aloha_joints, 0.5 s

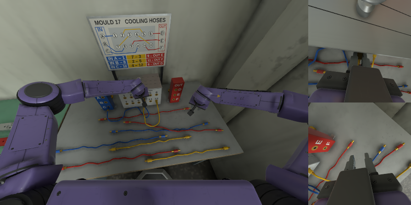R joints 118 54 49 117 49 81 -106, 513 -272 998, 34 -21 -92, -53 -85 0, 31. L joints 101 27 64 91 60 63 -116, 605 71 983, 42 -10 -90, 13 -98 17, 15. Torso joints 829. Base. Head 0 52. Camera 124 -1 1538, 62 0 -79, 0 -100 0
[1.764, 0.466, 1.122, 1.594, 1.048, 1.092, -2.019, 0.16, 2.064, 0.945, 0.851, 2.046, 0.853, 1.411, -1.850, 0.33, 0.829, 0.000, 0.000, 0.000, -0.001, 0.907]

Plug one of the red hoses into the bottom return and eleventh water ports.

[1.769, 0.468, 1.123, 1.596, 1.051, 1.096, -2.023, 0.33, 2.063, 0.943, 0.852, 2.043, 0.853, 1.412, -1.848, 0.30, 0.829, 0.000, 0.000, 0.000, 0.002, 0.905]
